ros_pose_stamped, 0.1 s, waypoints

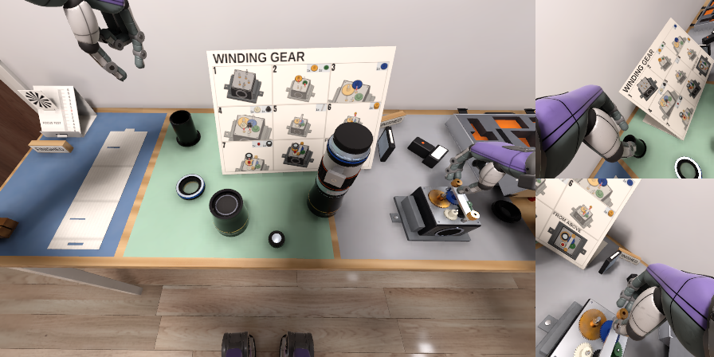R 394 -411 116, -1 0 -100, 100 1 -1, 19, tips 15 30 124, 24 63 125, 6 64 125, -10 40 66. L 481 220 323, 0 0 -100, -87 50 0, 11, tips 15 -28 124, 15 -65 126, 6 -44 74, -10 -40 66. Base. Head 0 57. Camera 138 0 523, 54 0 -84, 0 -100 0
right_pose: {position: {x: 0.3935, y: -0.4106, z: 0.1159}, orientation: {x: -0.702, y: -0.712, z: 0.003, w: 0.004}}
right_gripper: {position: 0.0188}
right_thumb: {thumb_x: 0.0150, thumb_y: 0.0296, thumb_z: 0.1238}
right_index: {index_x: 0.0242, index_y: 0.0631, index_z: 0.1250}
right_middle: {middle_x: 0.0064, middle_y: 0.0638, middle_z: 0.1251}
right_ring: {ring_x: -0.0098, ring_y: 0.0402, ring_z: 0.0657}
left_pose: {position: {x: 0.4805, y: 0.2200, z: 0.3231}, orientation: {x: -0.501, y: 0.866, z: -0.001, w: 0.002}}
left_gripper: {position: 0.0111}
left_thumb: {thumb_x: 0.0151, thumb_y: -0.0285, thumb_z: 0.1241}
left_index: {index_x: 0.0150, index_y: -0.0653, index_z: 0.1255}
left_middle: {middle_x: 0.0063, middle_y: -0.0437, middle_z: 0.0740}
left_ring: {ring_x: -0.0099, ring_y: -0.0402, ring_z: 0.0656}
base: {forward: 0.0000, left: 0.0000, turn_left: 0.000}
head: {pan: 0.000, tilt: 0.996}

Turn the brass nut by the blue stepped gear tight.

right_pose: {position: {x: 0.3943, y: -0.4114, z: 0.1165}, orientation: {x: -0.600, y: -0.800, z: 0.001, w: 0.000}}
right_gripper: {position: 0.0200}
right_thumb: {thumb_x: 0.0148, thumb_y: 0.0298, thumb_z: 0.1238}
right_index: {index_x: 0.0242, index_y: 0.0632, index_z: 0.1250}
right_middle: {middle_x: 0.0064, middle_y: 0.0641, middle_z: 0.1250}
right_ring: {ring_x: -0.0099, ring_y: 0.0405, ring_z: 0.0652}
left_pose: {position: {x: 0.4807, y: 0.2201, z: 0.3228}, orientation: {x: -0.501, y: 0.866, z: -0.001, w: 0.002}}
left_gripper: {position: 0.0116}
left_thumb: {thumb_x: 0.0152, thumb_y: -0.0278, thumb_z: 0.1241}
left_index: {index_x: 0.0148, index_y: -0.0654, index_z: 0.1255}
left_middle: {middle_x: 0.0063, middle_y: -0.0442, middle_z: 0.0728}
left_ring: {ring_x: -0.0099, ring_y: -0.0404, ring_z: 0.0654}
base: {forward: -0.0002, left: 0.0000, turn_left: 0.000}
head: {pan: 0.015, tilt: 0.989}
